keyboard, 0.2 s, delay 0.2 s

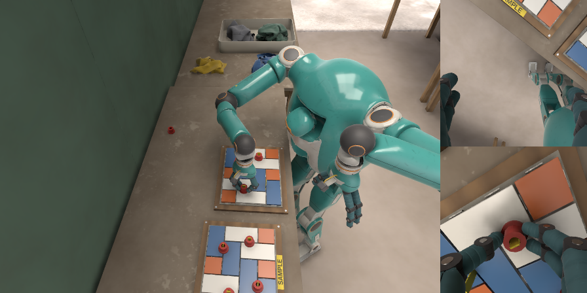R 44 946 686, -1 100 -1, -85 0 52, 23, tips 0 -21 146, 12 18 146, -12 22 147. L 278 711 462, 0 100 0, -46 0 89, 126, tips 0 75 145, 12 -74 147, -12 -74 147. Base. Camera 995, -4 72 69, 100 5 0

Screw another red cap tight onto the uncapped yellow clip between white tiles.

R> w1 q22 z3 index 0 2 0
